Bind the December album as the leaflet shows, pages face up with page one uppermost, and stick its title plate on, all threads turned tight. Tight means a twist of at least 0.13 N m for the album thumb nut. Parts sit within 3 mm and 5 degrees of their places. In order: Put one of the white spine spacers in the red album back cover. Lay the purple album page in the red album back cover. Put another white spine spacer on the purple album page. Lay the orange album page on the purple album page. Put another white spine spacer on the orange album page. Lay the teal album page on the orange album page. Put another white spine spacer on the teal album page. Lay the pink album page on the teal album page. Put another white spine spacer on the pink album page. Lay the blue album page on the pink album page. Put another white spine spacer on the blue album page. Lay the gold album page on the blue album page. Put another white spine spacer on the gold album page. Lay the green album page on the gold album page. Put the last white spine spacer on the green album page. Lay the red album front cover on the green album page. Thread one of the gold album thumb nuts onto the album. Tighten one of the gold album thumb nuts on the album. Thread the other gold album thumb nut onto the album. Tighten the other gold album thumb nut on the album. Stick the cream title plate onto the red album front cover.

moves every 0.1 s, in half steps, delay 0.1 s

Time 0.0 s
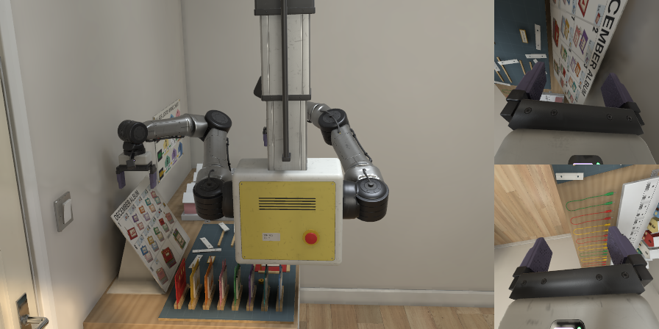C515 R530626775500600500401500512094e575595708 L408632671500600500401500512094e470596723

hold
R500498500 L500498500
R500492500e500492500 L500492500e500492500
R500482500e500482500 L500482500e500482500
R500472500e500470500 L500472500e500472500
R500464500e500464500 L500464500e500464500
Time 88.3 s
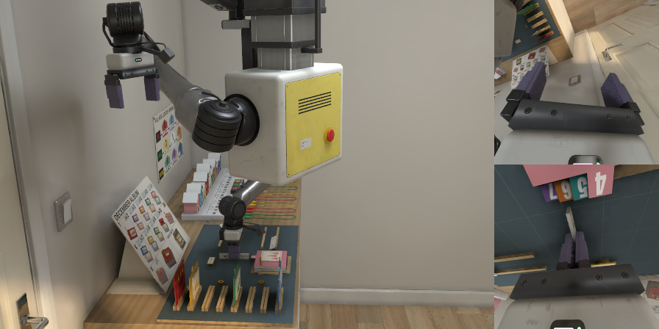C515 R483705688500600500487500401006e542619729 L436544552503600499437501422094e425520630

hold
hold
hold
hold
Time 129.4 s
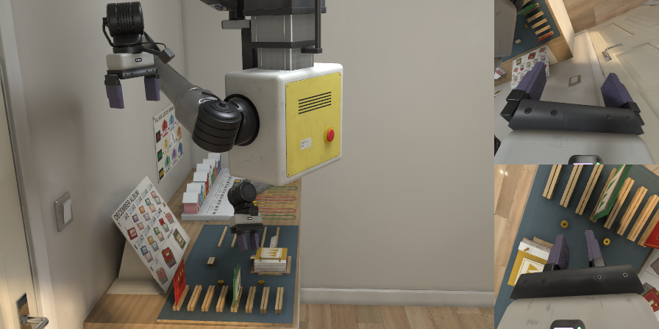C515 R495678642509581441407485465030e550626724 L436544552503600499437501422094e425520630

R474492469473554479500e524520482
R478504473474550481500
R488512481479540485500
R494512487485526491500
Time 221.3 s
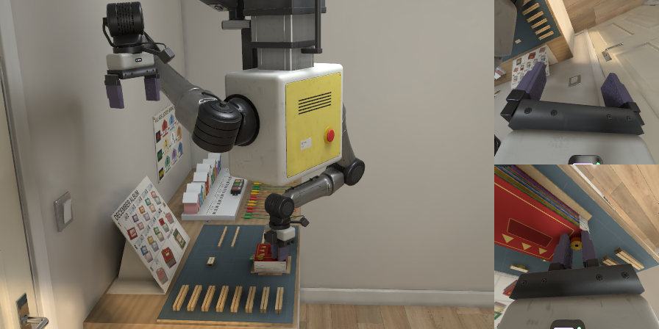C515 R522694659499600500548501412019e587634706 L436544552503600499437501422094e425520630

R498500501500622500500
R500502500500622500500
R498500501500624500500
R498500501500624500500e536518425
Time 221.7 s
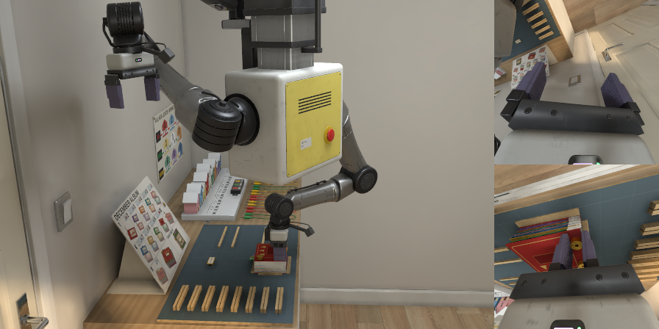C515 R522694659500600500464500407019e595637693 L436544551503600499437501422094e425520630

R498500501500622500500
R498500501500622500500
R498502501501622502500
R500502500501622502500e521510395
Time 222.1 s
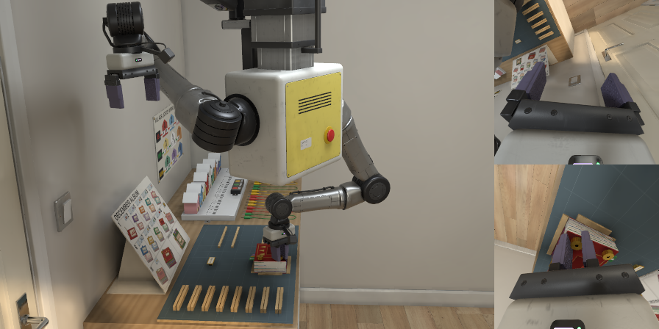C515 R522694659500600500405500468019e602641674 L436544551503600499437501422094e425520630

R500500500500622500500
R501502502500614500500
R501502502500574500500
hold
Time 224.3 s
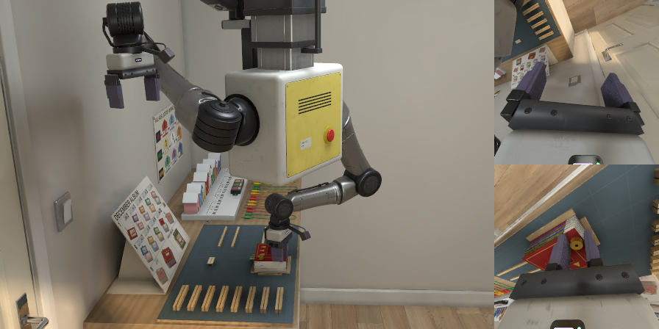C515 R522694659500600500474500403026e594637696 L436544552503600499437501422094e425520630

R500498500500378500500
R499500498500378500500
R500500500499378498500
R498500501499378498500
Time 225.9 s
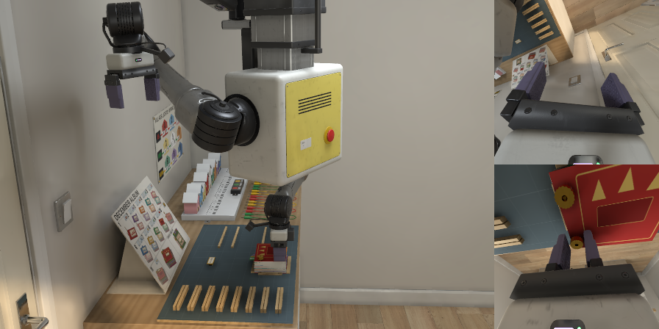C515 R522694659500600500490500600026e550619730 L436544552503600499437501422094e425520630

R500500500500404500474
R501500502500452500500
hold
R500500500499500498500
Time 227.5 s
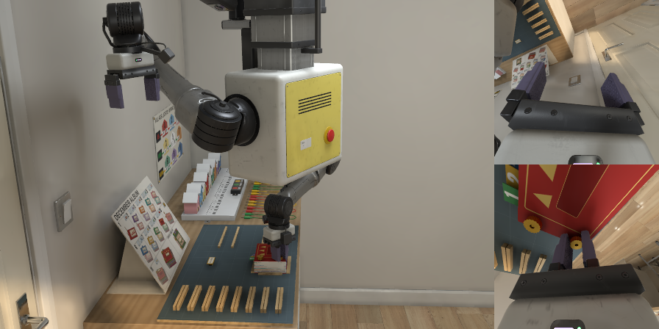C515 R522694659500600500594500535019e571627721 L436544551503600499437501422094e425520630

R500500500502624499500e546520464
R500500500502622499500
R500500500500622500500
R500500500500622500500
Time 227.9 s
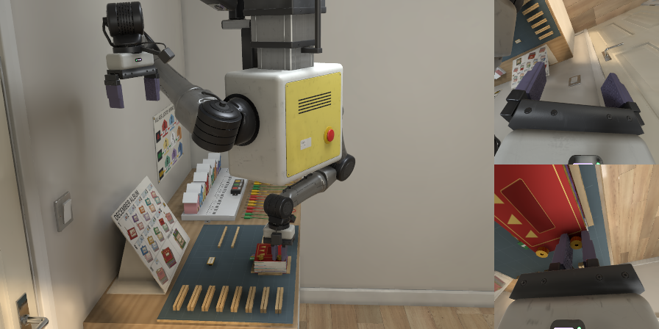C515 R522694659500600500587500450019e581632713 L436544551503600499437501422094e425520630

R500500500500622500500
R500500500500622500500
R500500500500622500500
R500500500500622500500
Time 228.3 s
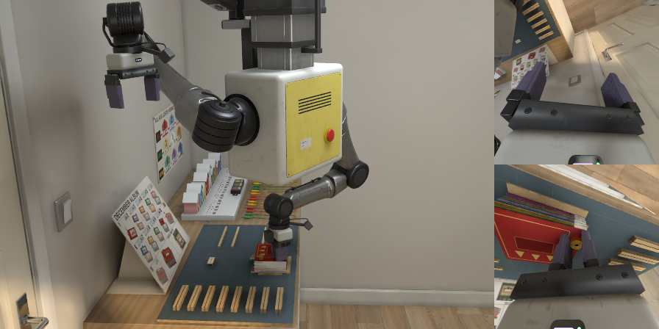C515 R522694659500600500517500402019e590635702 L436544551503600499437501422094e425520630

R500500500502622499500e536516437
R500500500502622499500
R500500500500622500500
R500500500501622502500
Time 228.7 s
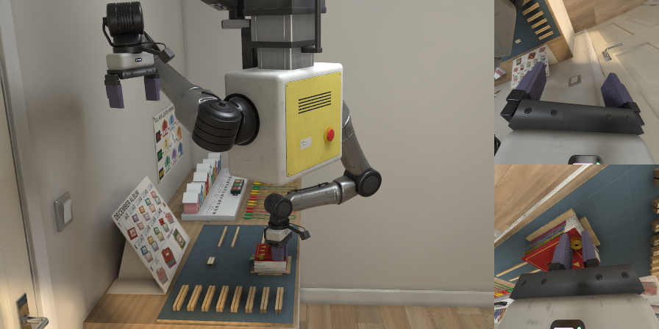C515 R522694659501600500435500424019e598639687 L436544551503600499437501422094e425520630

R499500498501622502500
R499500498500622500500e523514398
R499500498500622500500
R499500498500622500500
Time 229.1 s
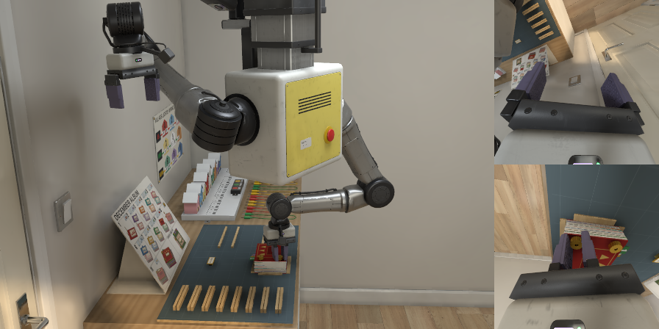C515 R522694659500600500400500500019e603641666 L436544552503600499437501422094e425520630

R500500500500596500500e502504402
R500500500500550500500
hold
hold
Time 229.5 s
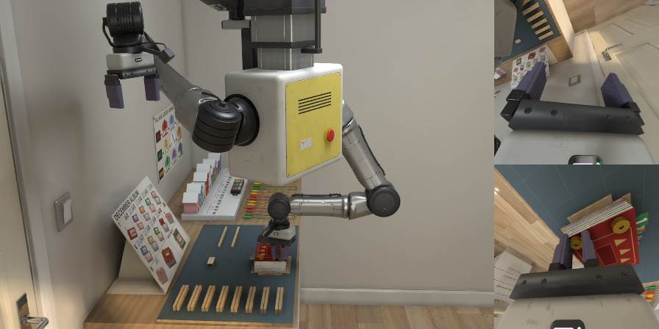C515 R522694659500600499410500543019e603642653 L436544551503600499437501422094e425520630

R500500500502498499510
R500500500502498499507
R500500500500500500500
hold
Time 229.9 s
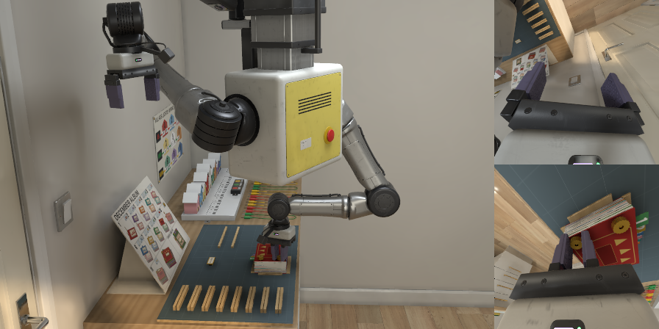C515 R522694659500600500410500543022e603642653 L436544552503600499437501422094e425520630

hold
hold
R499500498500492500500
R499500498500450500500
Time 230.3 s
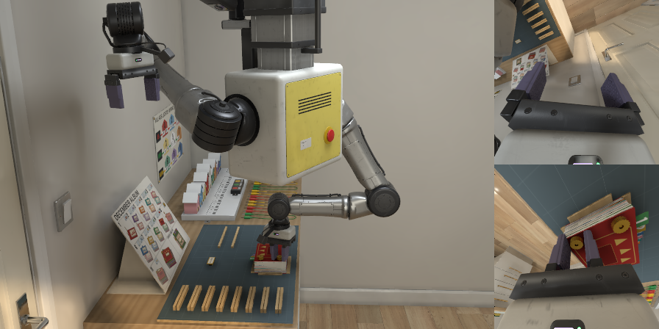C515 R522694659500600500409500542026e603642653 L436544551503600499437501422094e425520630

R500500500500406500500e497496601
R500500504500382500500
R500500504499378498500
R500500500499376498500
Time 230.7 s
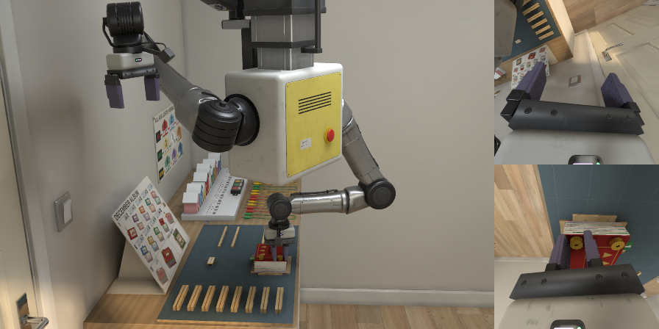C515 R522694659501600500405501469026e601641674 L436544552503600499437501422094e425520630

R500500500500376500500e469486605
R500500500500378500500
R501500502499378498500
R500500500499378498500
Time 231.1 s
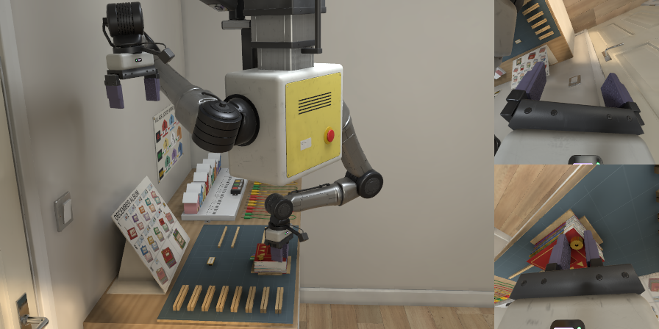C515 R522694659501600501463501407026e595638694 L436544552503600499437501422094e425520630

R500500500499378498500
R500500500499378498500
R500498500499378498500
R498498501499378498500
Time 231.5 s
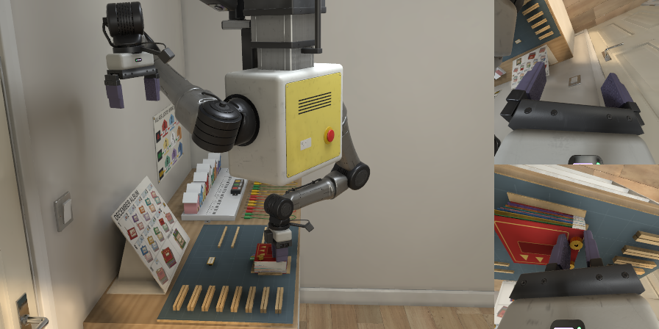C515 R522694659500600501548501412026e586634706 L436544552503600499437501422094e425520630

R500500500499378498500e450478553
R500500500499378498500
R500500500500378500500
R500500500499378498500
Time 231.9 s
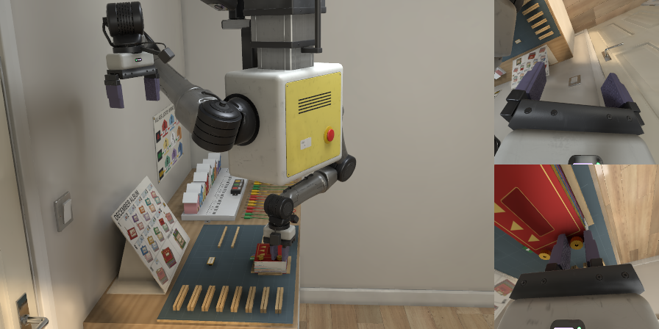C515 R522694659500600502598500481026e576630716 L436544552503600499437501422094e425520630

R500500500499378498500
R498500501499378498500
R499500498499378498500
R499500498500378500500
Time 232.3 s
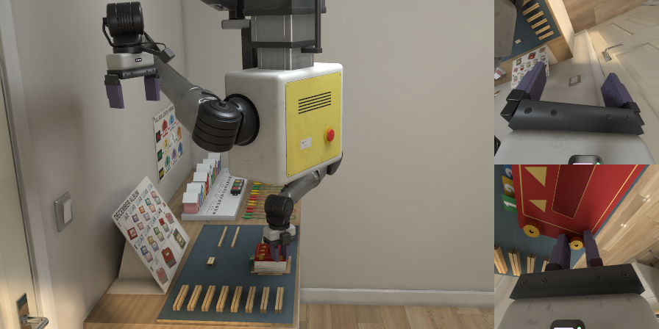C515 R522694659500600501578499563026e566626724 L436544552503600499437501422094e425520630

R498500501500378500500
R500498500499378498500e428470531
R500498500499378498500
R500500500499378498500
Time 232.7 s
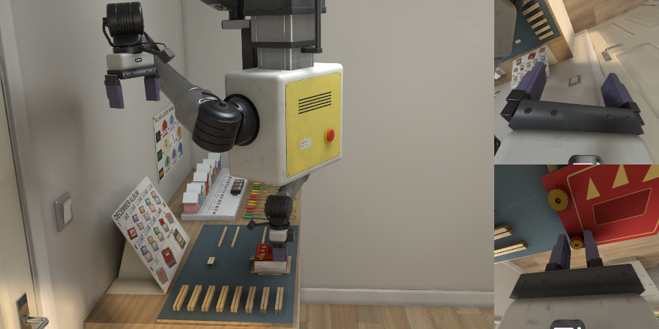C515 R522694659499600501502499600026e551620730 L436544552503600499437501422094e425520630

R500500500499386498474
R498500501499426498500
R500500500500470500500
hold
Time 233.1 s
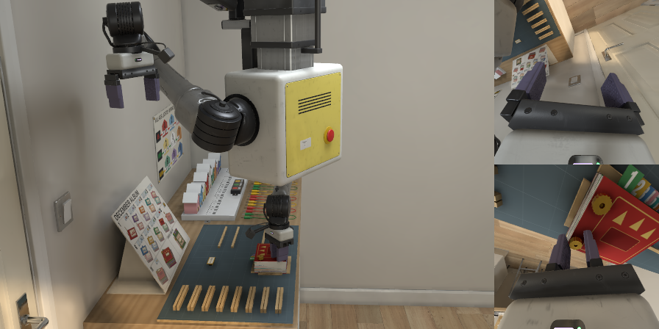C515 R522694659500600500449500586026e540616732 L436544552503600499437501422094e425520630

hold
hold
R498500501500510500500
R498500501500548500500
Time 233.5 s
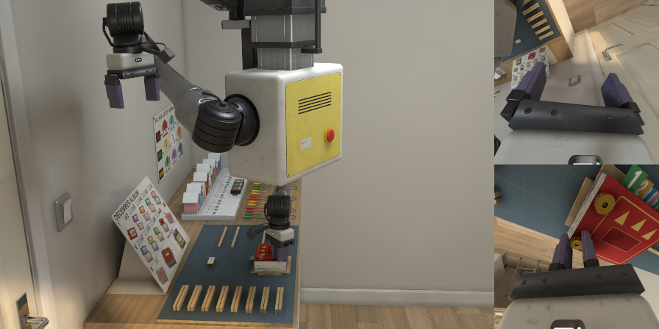C515 R522694659500600500451500587019e541616732 L436544552503600499437501422094e425520630

R500500500500590500500
R500500500500614500500
R500500500500618500500
R500500500501618502500
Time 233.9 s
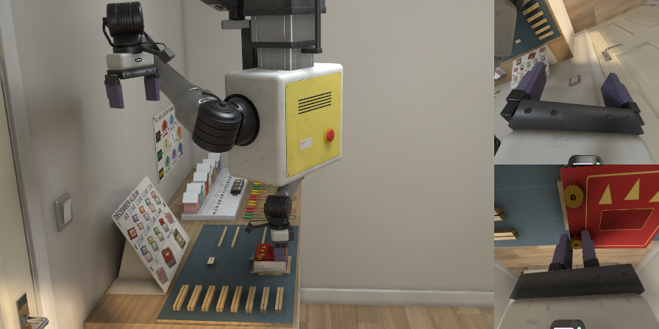C515 R522694659500600500521500598019e555621729 L436544551503600499437501422094e425520630

R500500500501616502500
R500500500501618502500
R500500500500618500500
R500500500500618500500
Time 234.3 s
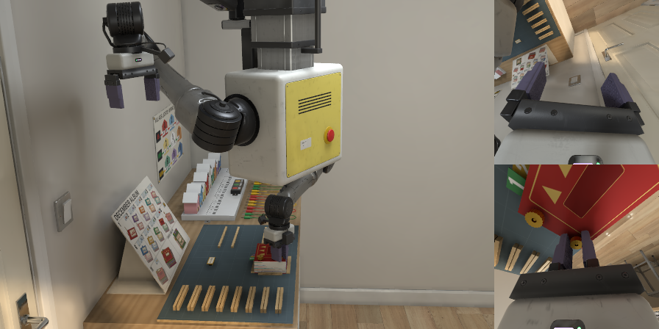C515 R522694659500600501587500550019e568627722 L436544551503600499437501422094e425520630

R500500500501618502500
R501500502501618502500
R501500502501618502500
R500500500500618500500
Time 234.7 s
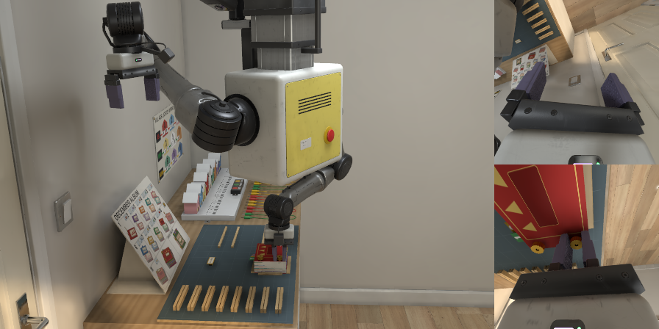C515 R522694659500600501595500469019e579631715 L436544551503600499437501422094e425520630

R500500500500618500500e541516460
R500500500501620502500
R500500500501618502500
R500500500501618502500
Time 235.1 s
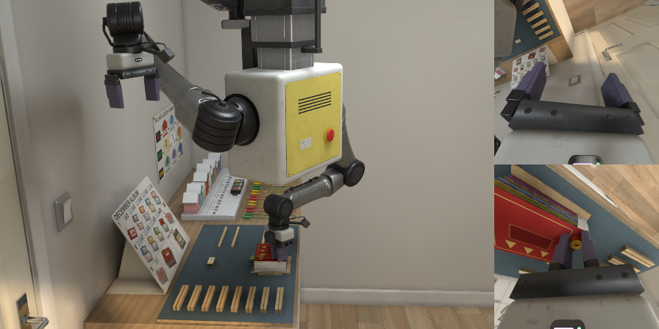C515 R522694659501600501540501408019e587635705 L436544551503600499437501422094e425520630

R500500500500618500500
R500500500500618500500
R500500500501620502500e537516434
R500500500501620502500
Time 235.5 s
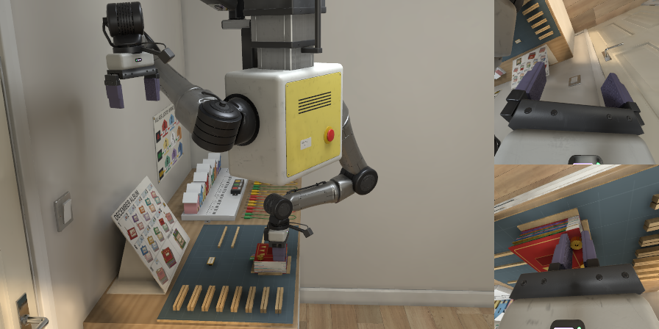C515 R522694659501600500458501409020e595638692 L436544551503600499437501422094e425520630

R500500500501618502500
R500500500500618500500
R500500500500618500500
R500500500501618502500e520508397
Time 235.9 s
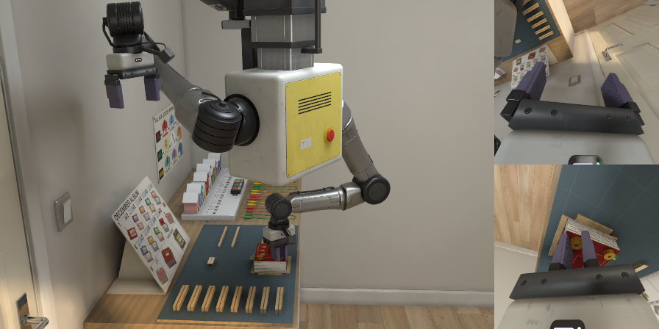C515 R522694659501600500404501471020e601641674 L436544551503600499437501422094e425520630

R502500499501612502500
R502500499500572500500
R502500499500530500500
hold
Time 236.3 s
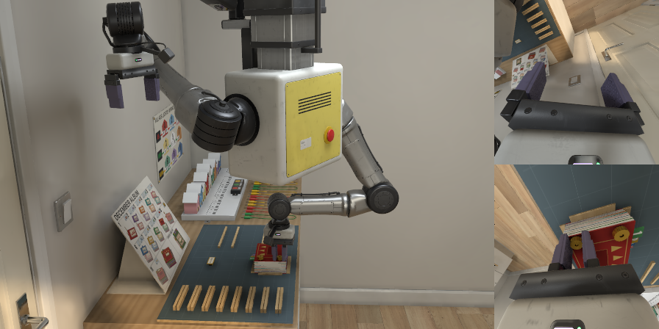C515 R522694659500600499403500524019e603642659 L436544551503600499437501422094e425520630

hold
R500500500502520499500
R500500500502540499500
R499500498500532500500
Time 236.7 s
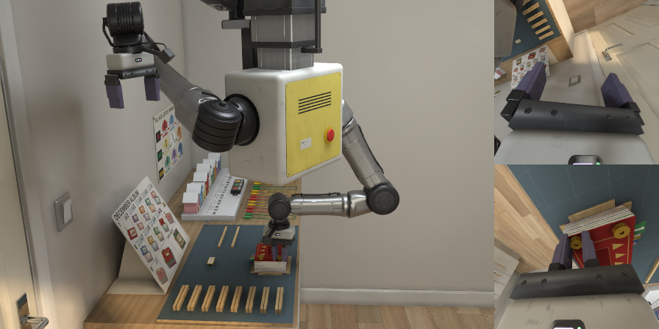C515 R522694659500600500408500538019e603642654 L436544552503600499437501422094e425520630

R500500500500512500500
hold
hold
R500500500500500500510
R500500500500500500508
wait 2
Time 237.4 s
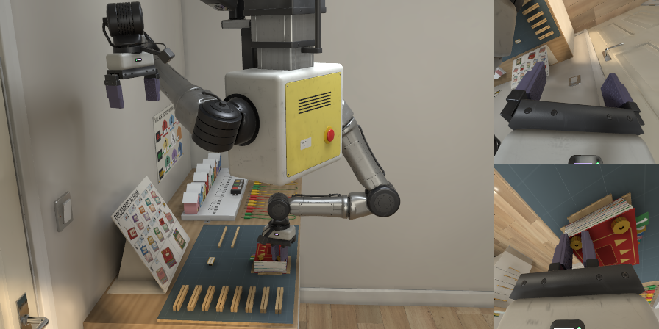C515 R522694659500600500410500543019e603642653 L436544552503600499437501422094e425520630

hold
hold
R496488500500496500500e498502511
R489466502500490500500e491506520
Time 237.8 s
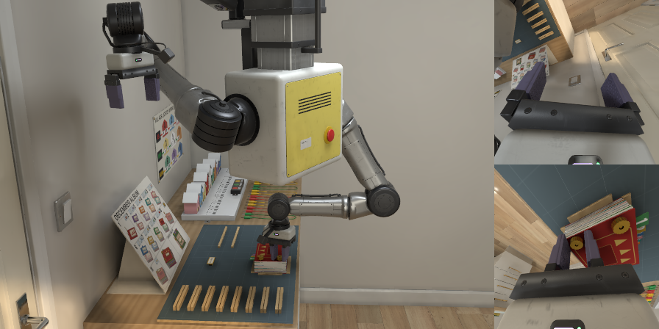C515 R522694659500600500409500542027e603642653 L436544551503600499437501422094e425520630

R465464512500470500540
R434482523500442500540
R402500536500416500540
R382506541500398500540
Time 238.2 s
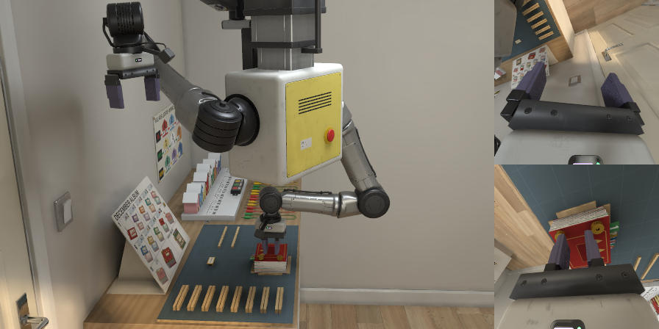C515 R510689663500600500400500506037e591648666 L436544551503600499437501422094e425520630

R372508545499386498500
R370508544499384498500e361502616
R372506545497386499500
R374506544498388501500
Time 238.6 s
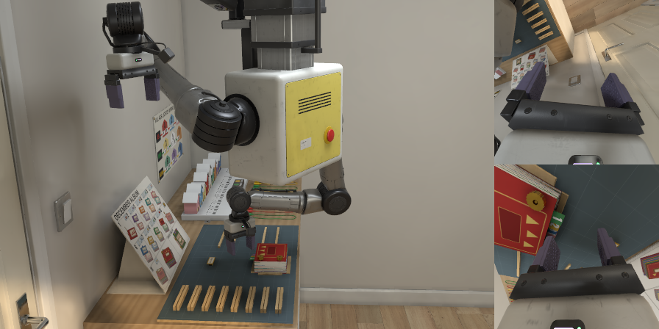C515 R483691672501600501427501432068e563649689 L436544552503600499437501422094e425520630

R387508538498400501500
R410508530498418501500
R443512519498440501500
R475518509500460500500
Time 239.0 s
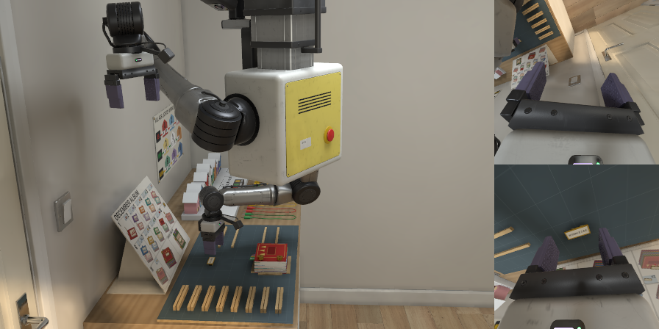C515 R464693679501600500479500402068e543644699 L436544552503600499437501422094e425520630

R494516502500478500500
hold
R500502500
hold
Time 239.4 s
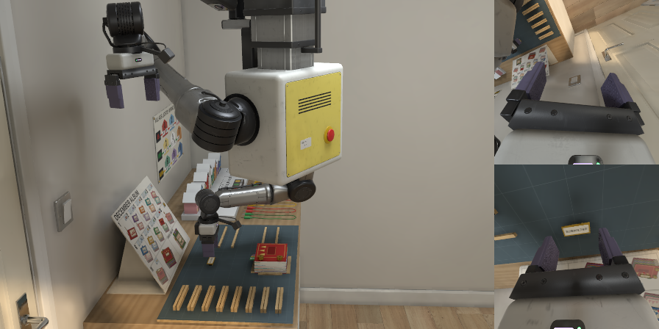C515 R463695679501600500489500401068e542643700 L436544552503600499437501422094e425520630

hold
R500520500500500500493
R500538500
R501544497498500501500
R502536499
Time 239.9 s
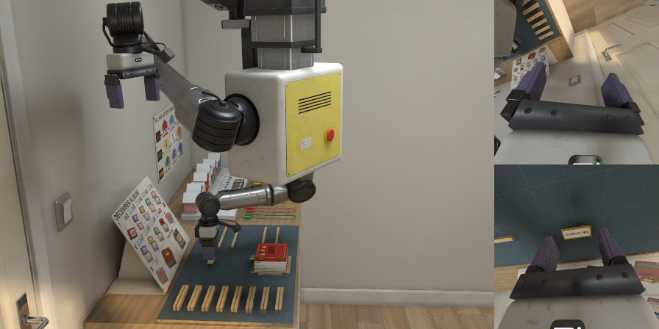C515 R463700679501600500489500401068e542644699 L436544552503600499437501422094e425520630

R501522502
R498510501
hold
R500500500
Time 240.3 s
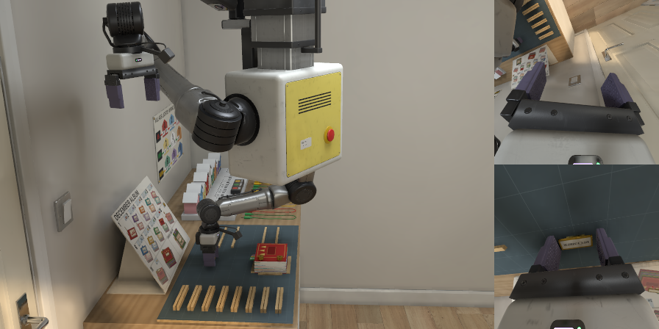C515 R463704679500600500489500401061e542645698 L436544552503600499437501422094e425520630

R501498502500500500487
hold
hold
hold
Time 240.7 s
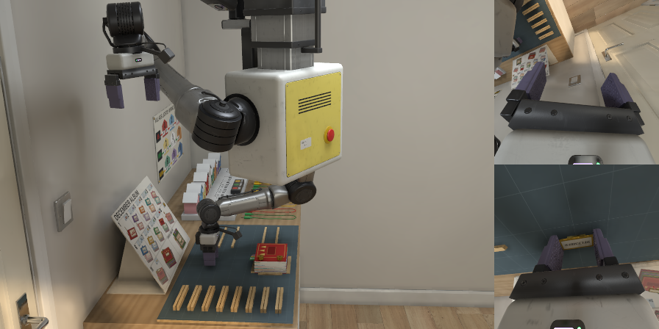C515 R463704679500600499489500401051e542644698 L436544552503600499437501422094e425520630

R500500500
hold
hold
R529476498
R561450495503500501500
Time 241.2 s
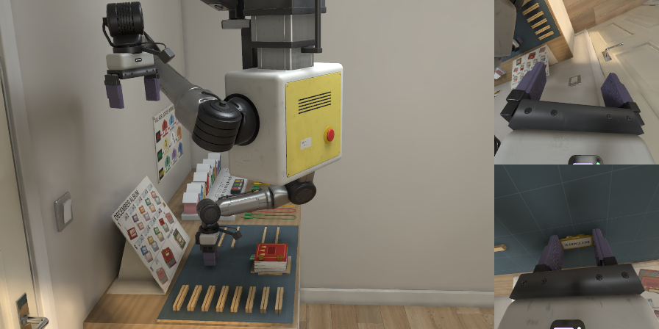C515 R465702679500600499489500401050e544644699 L436544551503600499437501422094e425520630

R598442495504500500500
R618448492
R633458489503500498500
R637470489
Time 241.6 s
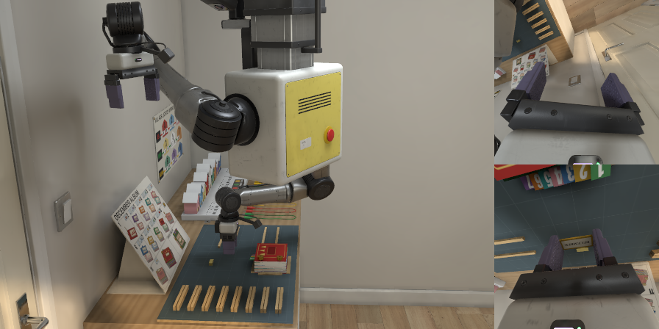C515 R487691677500600502489502401050e564642704 L436544552503600499437501422094e425520630

R633488489503498498500e614462523
R625502492503498498500e604458519
R597512493e578466512
R562516494502500499500
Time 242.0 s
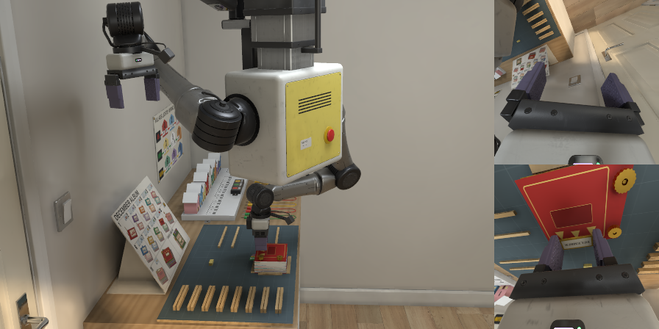C515 R512691676501600505489505401050e585634708 L436544552503600499437501422094e425520630

R527510497
R509504499
hold
hold
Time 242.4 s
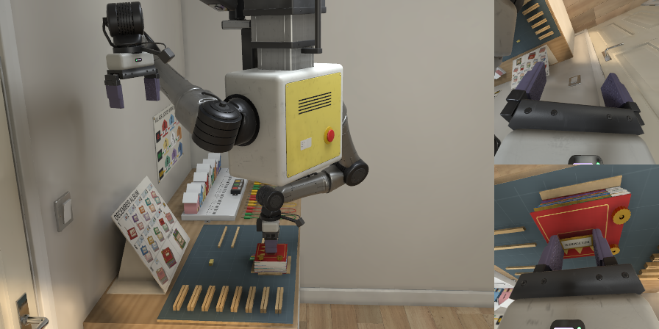C515 R516692675501600505489505401050e588633708 L436544552503600499437501422094e425520630

R500508500
R500516500498502501506
R502514499
hold
